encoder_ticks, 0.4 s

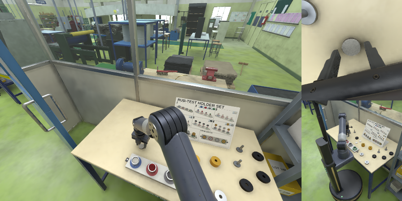R joints -50 58 72 0 51 50, 403 408 29, -1 0 -100, -1 -100 0, 48. Torso joints 534. Base. Camera 21 187 753, 74 29 -61, 37 -93 0
1482,2704,2862,2053,2629,2615,48,534,0,0,2048

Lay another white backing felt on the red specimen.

1482,2725,2859,2054,2609,2615,48,534,0,0,2048
